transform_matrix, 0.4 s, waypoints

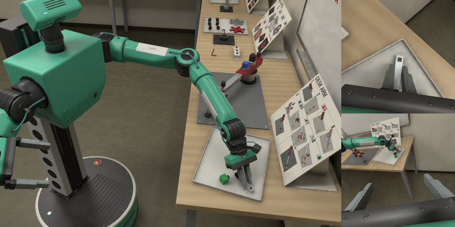R 404 -416 348, 62 65 -44, 67 -73 -12, 110. L 855 45 26, 47 -30 -83, -55 -83 -1, 15. Base. Camera 930 -722 938, -36 69 -63, 88 47 1
right matrix: 0.401 0.672 0.622 0.404 0.223 -0.730 0.646 -0.416 0.888 -0.120 -0.443 0.348; gripper: 0.110
left matrix: 0.688 -0.553 0.470 0.855 -0.465 -0.833 -0.300 0.045 0.557 -0.012 -0.830 0.026; gripper: 0.015
base: 0.000 0.000 0.000

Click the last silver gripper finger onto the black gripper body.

right matrix: 0.400 0.673 0.623 0.404 0.223 -0.730 0.645 -0.416 0.889 -0.119 -0.443 0.348
left matrix: 0.759 -0.399 0.514 0.826 -0.335 -0.917 -0.218 0.080 0.559 -0.007 -0.829 0.077; gripper: 0.000
